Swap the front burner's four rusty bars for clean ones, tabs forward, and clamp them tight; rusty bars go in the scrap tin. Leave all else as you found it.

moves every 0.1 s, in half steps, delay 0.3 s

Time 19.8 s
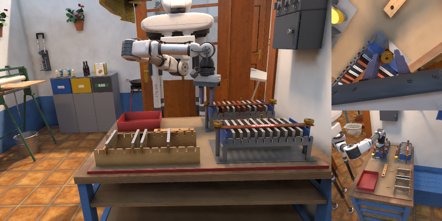C516 R543565489500600499425500566035e459503522

R500500500500534500500
R500500500
hold
hold
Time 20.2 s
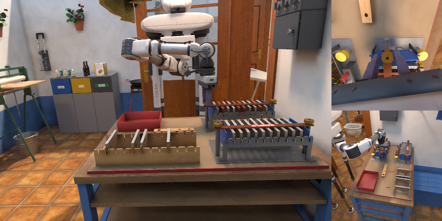C516 R543565489500600500484500599031e459502522

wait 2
R500500498500450500500
R500500498500400500500e495532492
R500500498500372500500
R500500498500370500500e497538490
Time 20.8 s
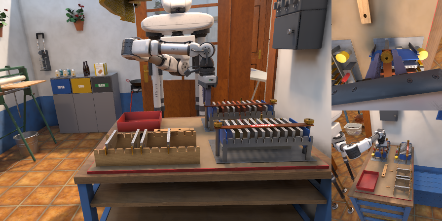C516 R543565489500600500484500599026e459502523

R500500498500370502500
R500500498500370502500
R500500498500370502500e501532490
R500500498502372502500
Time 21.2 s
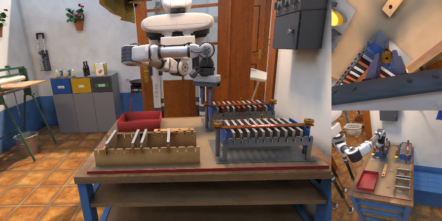C516 R543565489500600500415500552026e458509521

R498500498502372502500
R498500498500372502500e502530492
R498500498500372502500
R498500498500372502500e498502500
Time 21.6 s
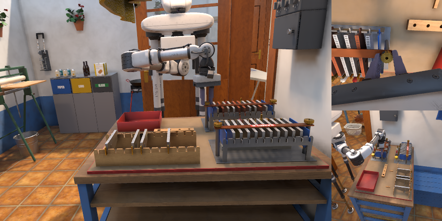C516 R543565489500600500406500466026e458516519

R498500498500370502500e500488502
R498500498500370502500e498494502
R498500498500372502500e500508498
R498500498500372502500e500488502
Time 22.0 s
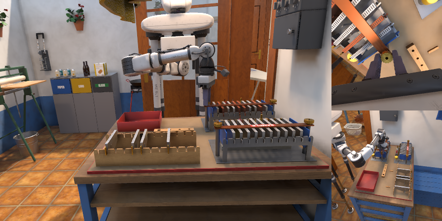C516 R543565489500600500467500406026e458521517

R498500498500372502500e500488502
R498500496500372502500
R498500496500372502500e500508498
R498500496500372502500e500488502
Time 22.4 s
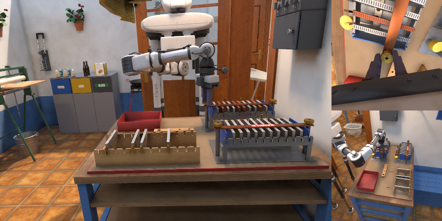C516 R543565490500600500553500415026e458520518

R498500496500372502500e498494502
R498500498502370502500e498514498
R498500500502370502500e500490502
R498500500502380502510e500486502
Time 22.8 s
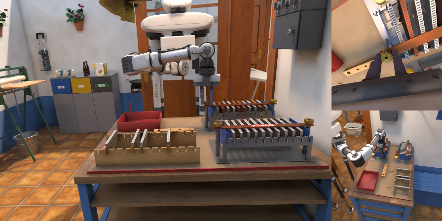C516 R543565489500600499599500487025e458520518

R498500500500422502500
R498500498500466502500
hold
R500500500500508500500
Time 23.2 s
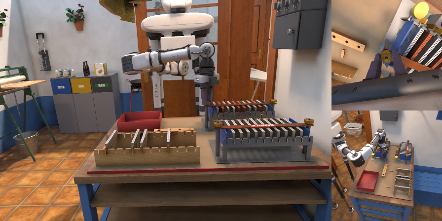C516 R543565489500600500575500566025e458519518

R500500502500550500500e500482504
R500500502500596500500
R500498500500624500500e499464508
R500500500500628498500
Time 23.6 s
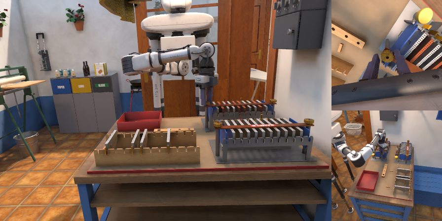C516 R543565489500600499574500568035e458520518

R500500500498628498500e501464510
R500500500498628500500
R500500500500628500500e503460510
R500500500500628498500
